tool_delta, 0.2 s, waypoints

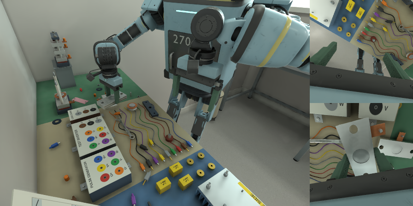R -185 425 648, 0 100 -1, -76 0 65, 56. L 125 261 410, 0 100 0, -78 0 63, 110. Base. Camera 529, 2 56 83, 100 -4 0

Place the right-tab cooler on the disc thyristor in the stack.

R509521491500500518490 L500500500 B500500500
